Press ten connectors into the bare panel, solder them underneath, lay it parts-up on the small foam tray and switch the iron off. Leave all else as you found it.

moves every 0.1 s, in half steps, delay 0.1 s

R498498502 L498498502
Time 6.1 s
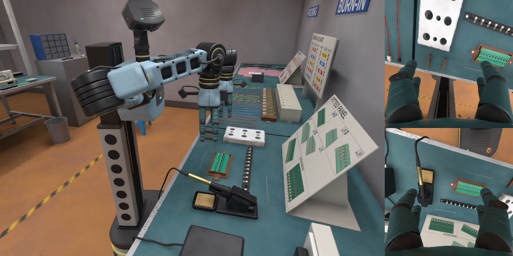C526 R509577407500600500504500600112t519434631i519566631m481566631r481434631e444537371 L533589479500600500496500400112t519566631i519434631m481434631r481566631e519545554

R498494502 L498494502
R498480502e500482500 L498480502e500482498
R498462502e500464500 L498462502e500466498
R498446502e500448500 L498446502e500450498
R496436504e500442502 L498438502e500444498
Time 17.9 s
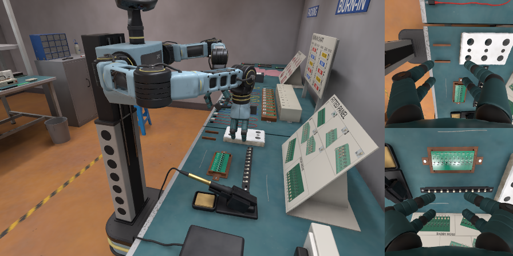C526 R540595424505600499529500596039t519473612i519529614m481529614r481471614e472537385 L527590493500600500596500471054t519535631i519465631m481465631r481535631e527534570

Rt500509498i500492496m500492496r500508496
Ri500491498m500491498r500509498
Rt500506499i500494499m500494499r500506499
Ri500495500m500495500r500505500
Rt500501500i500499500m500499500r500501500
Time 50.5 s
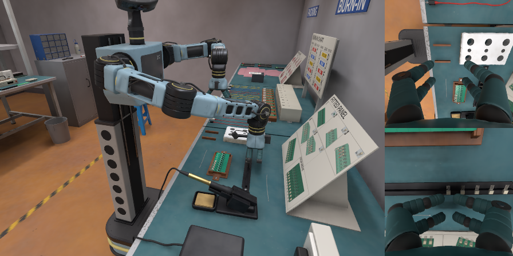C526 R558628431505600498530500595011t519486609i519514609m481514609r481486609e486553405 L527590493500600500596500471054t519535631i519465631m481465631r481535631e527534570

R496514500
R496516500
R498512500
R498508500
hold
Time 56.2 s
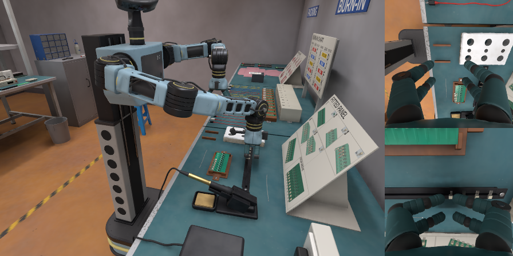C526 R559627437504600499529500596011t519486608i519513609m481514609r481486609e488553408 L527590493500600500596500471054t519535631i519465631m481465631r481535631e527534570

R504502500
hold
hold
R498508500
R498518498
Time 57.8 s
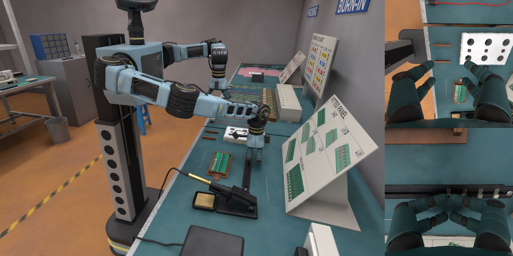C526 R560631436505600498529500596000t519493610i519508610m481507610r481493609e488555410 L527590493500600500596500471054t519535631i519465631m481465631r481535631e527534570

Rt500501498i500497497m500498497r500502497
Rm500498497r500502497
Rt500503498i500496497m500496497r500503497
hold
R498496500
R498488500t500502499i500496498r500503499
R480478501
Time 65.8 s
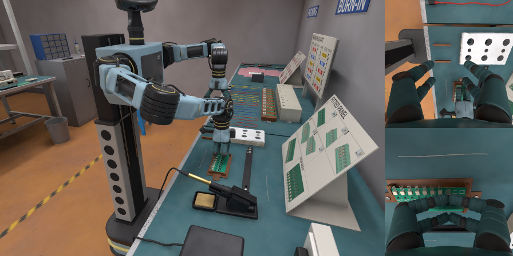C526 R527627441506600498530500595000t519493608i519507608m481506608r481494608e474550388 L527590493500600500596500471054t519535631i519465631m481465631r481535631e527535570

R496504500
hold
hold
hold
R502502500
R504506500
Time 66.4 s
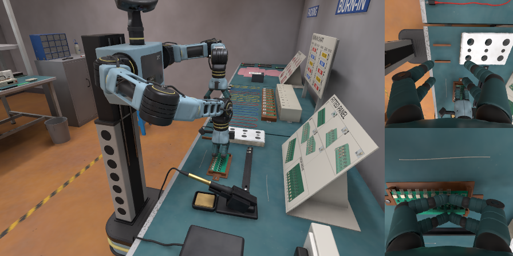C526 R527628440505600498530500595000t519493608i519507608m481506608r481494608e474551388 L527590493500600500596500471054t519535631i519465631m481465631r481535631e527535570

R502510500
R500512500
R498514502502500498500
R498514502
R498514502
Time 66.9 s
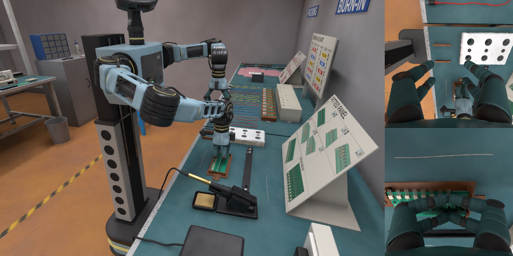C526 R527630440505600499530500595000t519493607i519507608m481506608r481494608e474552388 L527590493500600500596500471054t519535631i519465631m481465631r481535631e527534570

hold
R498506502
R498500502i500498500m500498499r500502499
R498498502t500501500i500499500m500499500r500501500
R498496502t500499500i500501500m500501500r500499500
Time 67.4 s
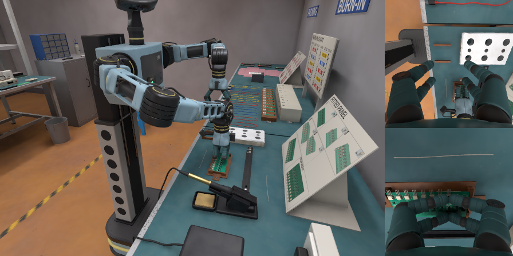C526 R527630440505600499530500595000t519493607i519507608m481506608r481493608e474552388 L527590493500600500596500471054t519535631i519465631m481465631r481535631e527535570

R498486502t500497500i500504500m500503500r500497500
R504474502t500495500i500505500m500505500r500495500
R536468508i500505500m500505500r500495500
R569472516t500497501i500503501m500505501r500496501
R597478523i500502501r500497501
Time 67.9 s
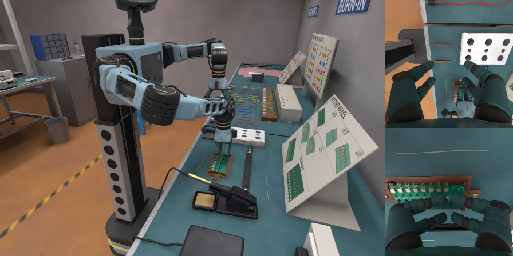C526 R533625442505600499530499595008t519488607i519512608m481512608r481488608e477550391 L527590493500600500596500471054t519535631i519465631m481465631r481535631e527535570

R607486526t500498502
R611496526t500499501e557504589
R609510526
R599516524
R583520521i500501500
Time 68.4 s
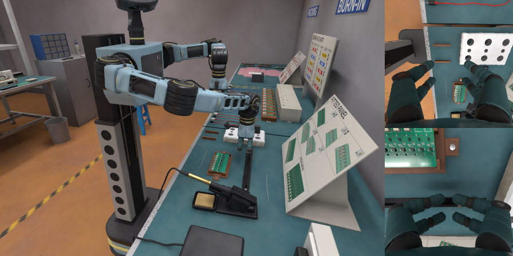C526 R557626447504600499530500595010t519486609i519513609m481514609r481487609e489553411 L527590493500600500596500471054t519535631i519465631m481465631r481535631e527534570

R551512511
R522506505
hold
hold
hold
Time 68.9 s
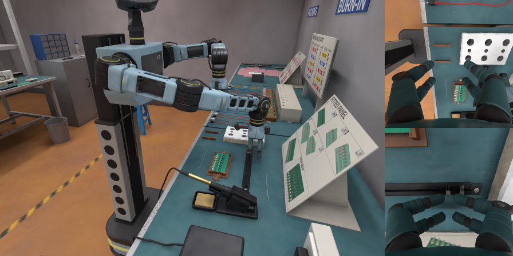C526 R564627449505600499530499595011t519486609i519514609m481514609r481487609e492554420 L527590493500600500596500471054t519535631i519465631m481465631r481535631e527534570

hold
hold
R498508500498498500500
R498516498
R496518498
R496514498
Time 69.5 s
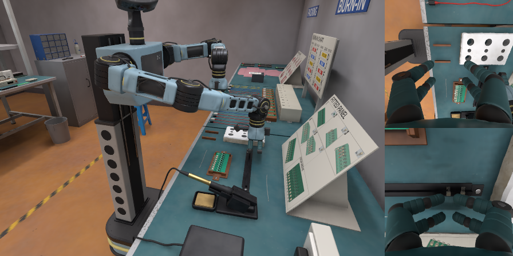C526 R564630449505600498529500596011t519486609i519514609m481514609r481487609e492555422 L527590494500600500596500471054t519535631i519465631m481465631r481535631e527534570

R496508500
hold
hold
Rt500505500i500495500m500495500r500505500
hold
Rt500505500m500495500r500505500
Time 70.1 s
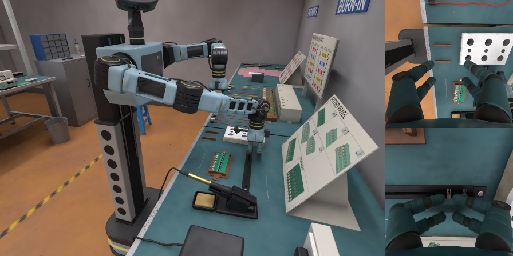C526 R564631449505600498529500596005t519490609i519511609m481511609r481490609e492556422 L527590493500600500596500471054t519535631i519465631m481465631r481535631e527534570

Rt500505500i500495500m500495500r500505500
Rt500505500m500495500r500505500
Rt500500499i500499500m500499500r500501500
Rt500500499i500498498m500498498r500502498
Ri500497498m500498497r500502497
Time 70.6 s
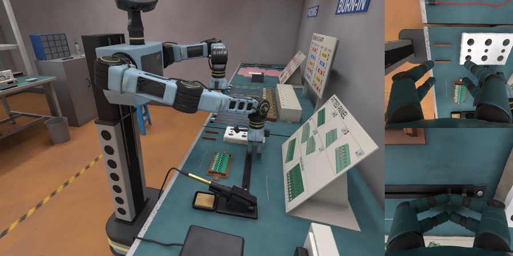C526 R564631449505600498529500596000t519493608i519508608m481507609r481493609e492556422 L527590494500600500596500471054t519535631i519465631m481465631r481535631e527534570

Rt500502499i500496498m500496497r500504497
Ri500497499
hold
R498492500i500497498
R492484500
R464474494
R429470488e475476408
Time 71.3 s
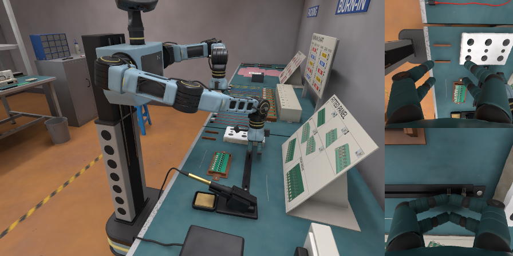C526 R563629449505600498529500596000t519493608i519508608m481506608r481494608e491555418 L527590494500600500596500471054t519535631i519465631m481465631r481535631e527534570

R401470484e462472392
R387476484e454474397
R385488484
R385502486
R397512486
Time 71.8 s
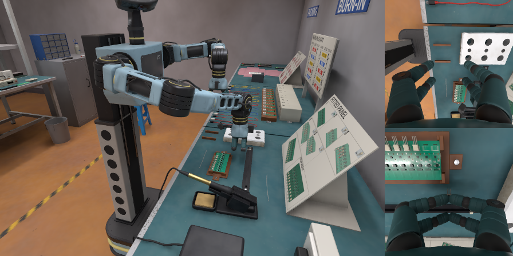C526 R542624445507600498529500596000t519493608i519508608m481506608r481494608e481550396 L527590493500600500596500471054t519535631i519465631m481465631r481535631e527534570

R412516489
R442516493
R472514496
hold
hold
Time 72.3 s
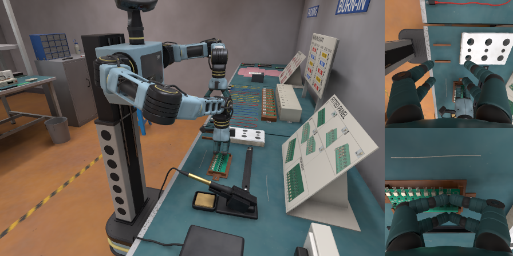C526 R528628443506600498529500596000t519493608i519508608m481506608r481494608e476551390 L527590493500600500596500471054t519535631i519465631m481465631r481535631e527534570

R498500502500500502500
hold
hold
R500502498
R502506498500502500500
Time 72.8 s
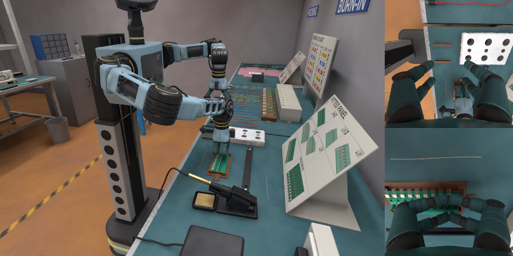C526 R528628444505600498529500596000t519493608i519508608m481506608r481494608e476551390 L527590493500600500596500471054t519535631i519465631m481465631r481535631e527534570

R502510498
R500512500
R500514500500500498500
R498514500
R498514500
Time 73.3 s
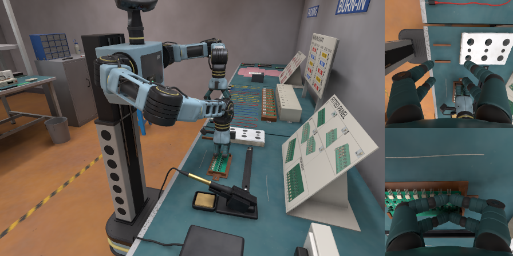C526 R528630443505600498530500595000t519493607i519508608m481506608r481494608e476552391 L527590493500600500596500471054t519535631i519465631m481465631r481535631e527534570

hold
R498506500
R498500500i500498500m500498499r500502499
R498498500t500501500i500499500m500499500r500501500
R498494500t500499500i500501500m500501500r500499500
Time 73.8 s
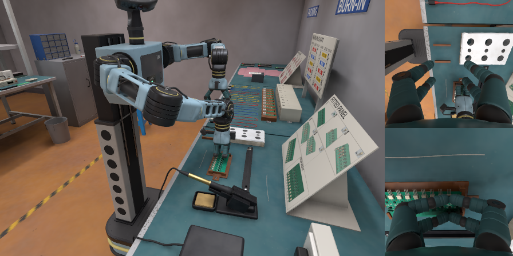C526 R528630443505600498530500595000t519493607i519508608m481506609r481494609e476552390 L527590493500600500596500471054t519535631i519465631m481465631r481535631e527534570

R498486500t500496500i500503500m500503500r500497500
R504476502t500495500i500505500m500506500r500493500e506484502
R535470512t500495501m500506500
R571470522t500496501i500503501
R598476532i500502501
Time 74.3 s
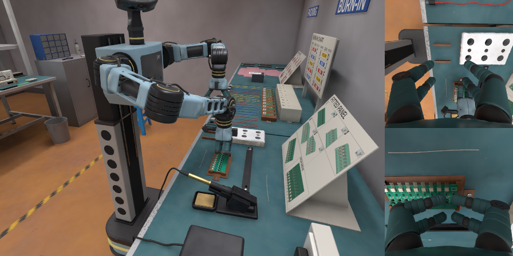C526 R534626445505600498530500595008t519488608i519512608m481513609r481487609e479550393 L527590493500600500596500471054t519535631i519465631m481465631r481535631e527534570

R610484534r500499500
R614498536t500499501
R612510536
R600518532
R583520527
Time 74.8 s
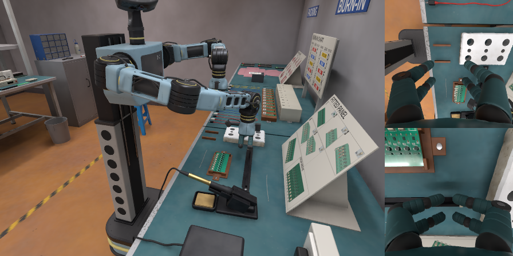C526 R559626452504600498530500595011t519486609i519513609m481514609r481486609e491553417 L527590493500600500596500471054t519535631i519465631m481465631r481535631e527534570

R551514517
hold
hold
hold
hold
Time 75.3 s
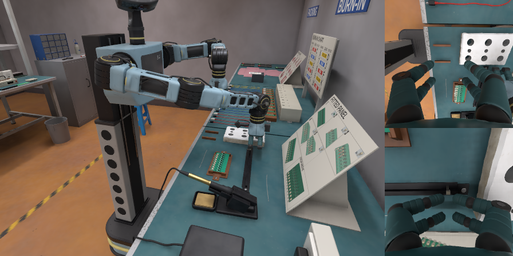C526 R566627454505600498530500595011t519486609i519513609m481514609r481486609e493555428 L527590493500600500596500471054t519535631i519465631m481465631r481535631e527534570

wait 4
R496498498
hold
hold
R496508498
R494516498
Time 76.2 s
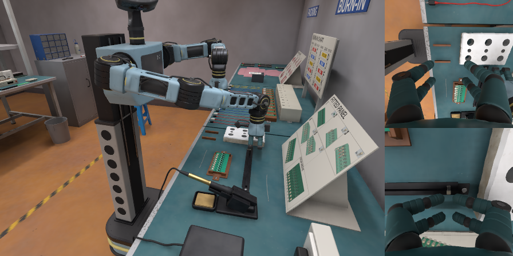C526 R566628454505600498530500595011t519486609i519513609m481514609r481486609e493555427 L527590494500600500596500471054t519535631i519465631m481465631r481535631e527534570

R494518500
R496514500
hold
hold
hold
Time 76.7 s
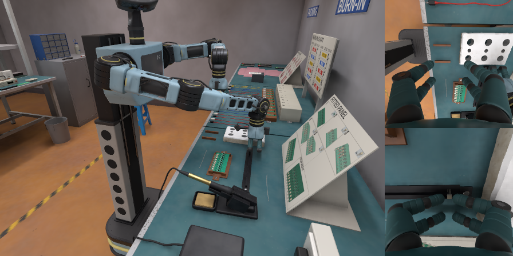C526 R566631454505600498530500595011t519486609i519513609m481514609r481486609e493557429 L527590494500600500596500471054t519535631i519465631m481465631r481535631e527534570

Rt500505500i500495500m500495500r500505500
hold
Rt500505500m500495500r500505500
Rt500505500i500495500m500495500r500505500
Rt500505500i500495500m500495500r500505500
Rt500500499i500499499m500499499r500501499
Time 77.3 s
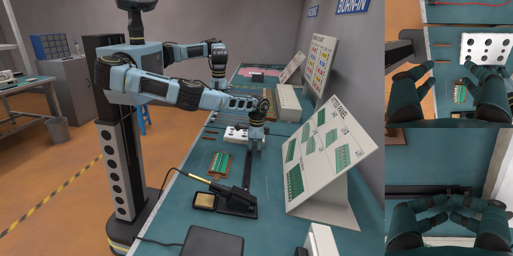C526 R566631454505600498530500595000t519492609i519508609m481507609r481492609e493557429 L527590493500600500596500471054t519535631i519465631m481465631r481535631e527534570

Rt500501498i500497497m500498498r500502498
Rm500498497r500502497
Rt500502499i500496498m500497498r500504498
Rr500503498
R496496500
R496488500t500502499
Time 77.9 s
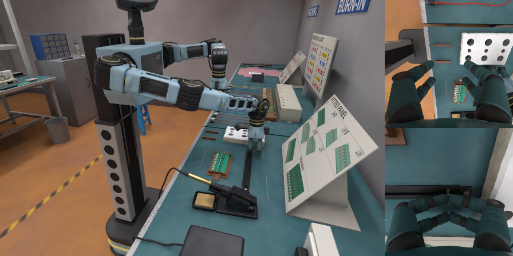C526 R566631454505600498530500595000t519493608i519507608m481506608r481494608e493557429 L527590494500600500596500471054t519535631i519465631m481465631r481535631e527534570

R478478495
R445470487e487478411
R411470479e477468383
R389474476502500502500e463472380
R381482475e456478393
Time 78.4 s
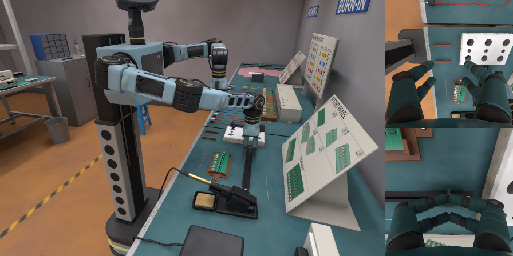C526 R556626452507600498530500595000t519493608i519507608m481506608r481494608e489551410 L527590494500600500596500471054t519535631i519465631m481465631r481535631e527534570

R379496475
R387506478
R399514480
R425516486
R456516492
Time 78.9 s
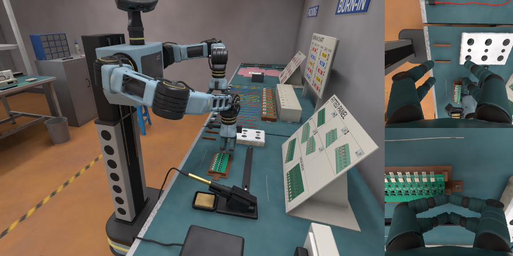C526 R532626447506600499530500595000t519493608i519507608m481506608r481494608e479550393 L527590493500600500596500471054t519535631i519465631m481465631r481535631e527535570

R482512497
hold
hold
hold
hold
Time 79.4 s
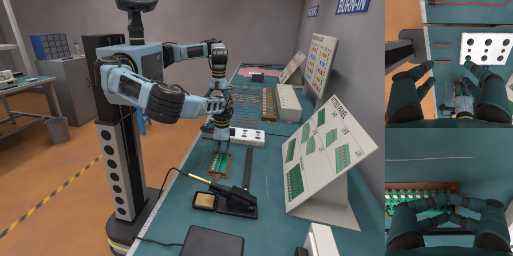C526 R528628447505600499530500595000t519493608i519507608m481506608r481494608e478551392 L527590493500600500596500471054t519535631i519465631m481465631r481535631e527535570

R500502500
R504506498
R504510498
R500512500
R498514500
R498514500
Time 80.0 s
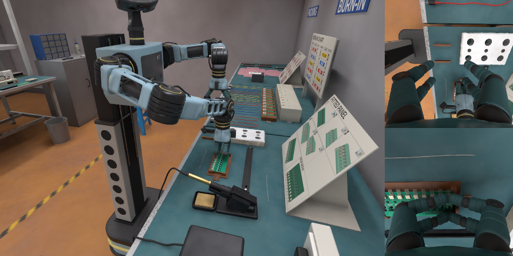C526 R529630446505600499530500595000t519493608i519507608m481506608r481494608e478552392 L527590493500600500596500471054t519535631i519465631m481465631r481535631e527535570

R498514500
hold
R498506500
R498500500i500497499
R498498500t500500501i500499500m500499500r500501500
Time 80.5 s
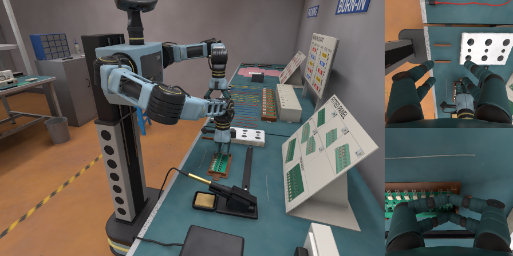C526 R529630446504600499530500595000t519493607i519507608m481506608r481494608e478552393 L527590493500600500596500471054t519535631i519465631m481465631r481535631e527535570

R498494500t500499500i500501500m500501500r500499500
R498486502t500496500i500503500m500503500r500497500
R496476496t500495500i500505500m500506500r500493500
R488474469t500496501i500505501m500506500
R477480441t500497501i500504501
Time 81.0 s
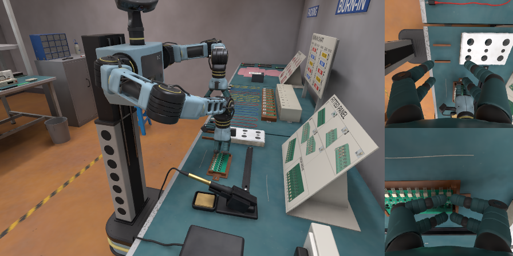C526 R529627445505600499530500595007t519488608i519511608m481511609r481488609e477551391 L527590493500600500596500471054t519535631i519465631m481465631r481535631e527535570

R474486426t500498501e455482453
R476488429
R483492453
hold
R496500496498500500500
